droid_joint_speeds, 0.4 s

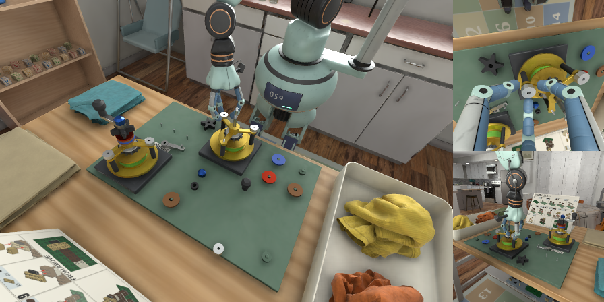R joints 24 22 131 41 24 -113, 342 -104 121, 11 18 -98, 61 77 21, 33, tips 0 -25 146, 21 13 146, -21 12 147. Torso joints 281. Base. Camera 821 136 553, -60 -27 -75, -49 87 8

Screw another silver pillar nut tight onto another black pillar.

[-0.09, -0.01, -0.03, -0.41, -0.04, -1.43, 0.82, 0.000, 0.008, 0.000, -0.008, -0.005, 0.000, 0.013, -0.005, 0.000, 0.000, 0.000, 0.000, 0.000]
